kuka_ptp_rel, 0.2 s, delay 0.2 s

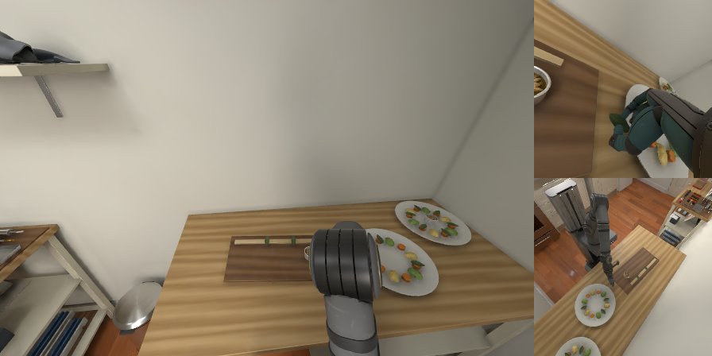R joints -22 25 -50 123 66 8 -43, 458 -192 52, 2 1 -100, 78 -63 1, 7, tips 14 24 90, 15 52 91, 5 36 59. Torso joints 534. Base. Camera 29 150 689, 85 -8 -52, -9 -100 0

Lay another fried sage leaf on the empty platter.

PTP_REL {A1 4.29, A2 12.61, A3 -5.19, A4 -6.25, A5 -2.21, A6 8.90, A7 17.74}
GRIP(5.6)
